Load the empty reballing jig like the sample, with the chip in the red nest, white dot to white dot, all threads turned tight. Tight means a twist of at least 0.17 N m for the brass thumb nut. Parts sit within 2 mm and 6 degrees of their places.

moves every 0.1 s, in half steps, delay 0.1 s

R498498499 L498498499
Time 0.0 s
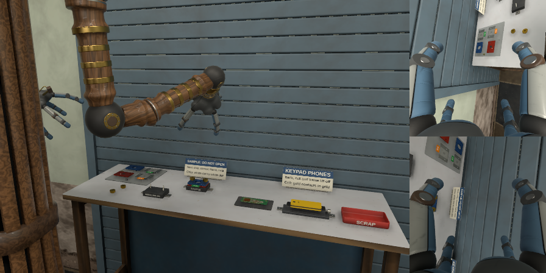C514 R495557590482559579575457550195t500390679i609500679m500609679r391500679e428541473 L335567621563568538543510410196t500610679i610500679m500390679r390500679e306542493

B501501496
B504503485
B508506471
B512509457
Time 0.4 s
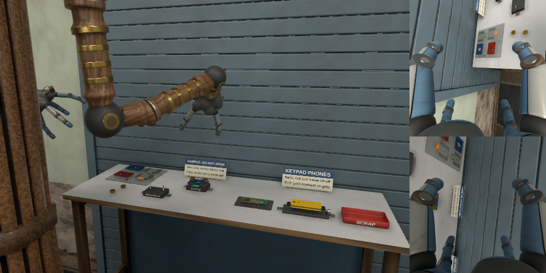C514 R500557585486559579578457546195t500390679i609500679m500609679r391500679e427541472 L342567623564568535539510409196t500610679i610500679m500390679r390500679e307542498

B516511446
B519512438
L498500499 B520513432
B520514429
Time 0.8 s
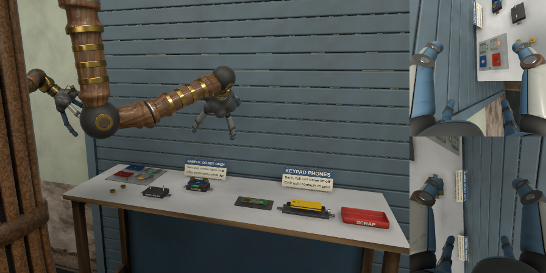C514 R517557567501559581585457531195t500390679i609500679m500609679r391500679e425541468 L369567634570568522522510403196t500610679i610500679m500390679r390500679e311542516

B520514429
B519513433
R498498496 B518511439
B515510449
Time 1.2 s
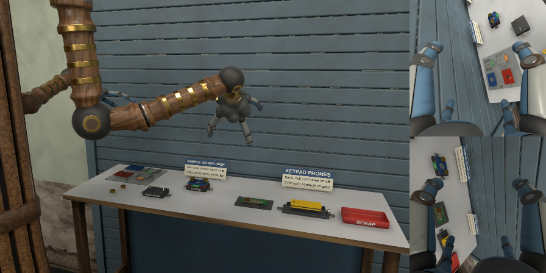C514 R530557545516559579589457515195t500390679i609500679m500609679r391500679e421541465 L397567638573568509503510401196t500610679i610500679m500390679r390500679e317542531

B511508460
B507505474
B503502488
hold
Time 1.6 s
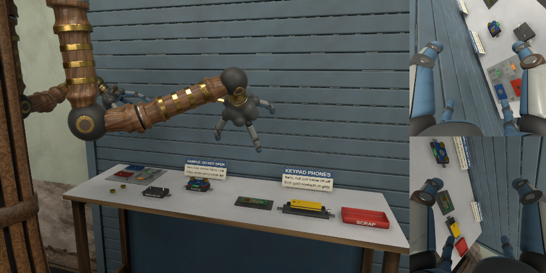C514 R536557531524559577590457505195t500390679i609500679m500609679r391500679e419541463 L414567638573568501492510401196t500610679i610500679m500390679r390500679e324542542

hold
hold
hold
hold
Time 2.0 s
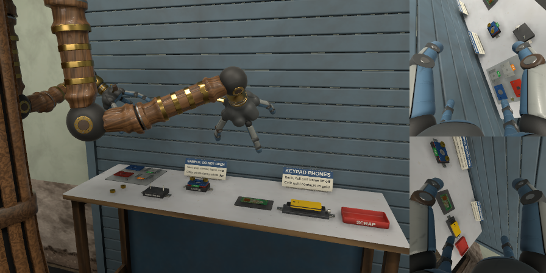C514 R536557530524559577590457505195t500390679i609500679m500609679r391500679e419541463 L413567637573568501492510401196t500610679i610500679m500390679r390500679e324542542

L497504498504504501500t500495500i495500500m500505500r505500500
L491506493512508501500t500490500i490500500m500510500r510500500
L486508489518512504500t500488500i488500500m500512500r512500500
L485514486521516506500t500491500i489500500m500511500r511500500
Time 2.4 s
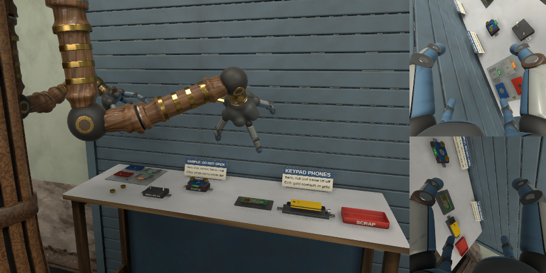C514 R536557531524559577590457505195t500390679i609500679m500609679r391500679e419541463 L412569636572569502487518402181t500600679i600500679m500400679r400500679e323541540

L485518486525520507500t500494500i489500500m500511500r511500500
L486518489527520508500t500495500i489500500m500511500r511500500
L486520489527520508500t500494500i489500500m500511500r511500500
L486520489527520511500t500493500i489500500m500511500r511500500
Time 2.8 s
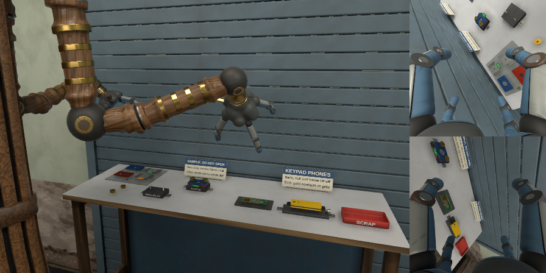C514 R536557531524559577590457505195t500390679i609500679m500609679r391500679e419541463 L409573634569572506470535411160t500592679i587500679m500413679r413500679e321541535

L487520487527520511500t500492500i489500500m500511500r511500500
L487522487526522513500t500492500i488500500m500512500r511500500
L487522490526522513500t500492500i488500500m500512500r512500500
L489520491526520513500t500491500i488500500m500512500r512500500
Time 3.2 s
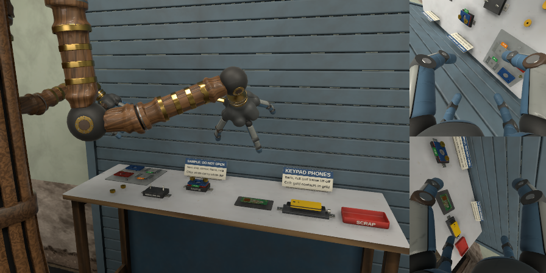C514 R536557531524559577590457505195t500390679i609500679m500609679r391500679e419541463 L407578632563577510452549427136t500582679i573500679m500427679r426500679e319541532

L490522490525520514500t500491500i488500500m500512500r512500500
L492522491525520514500t500491500i488500500m500512500r512500500
L492522491525520514500t500491500i488500500m500512500r512500500
L491522493523522516500t500489500i488500500m500512500r512500500
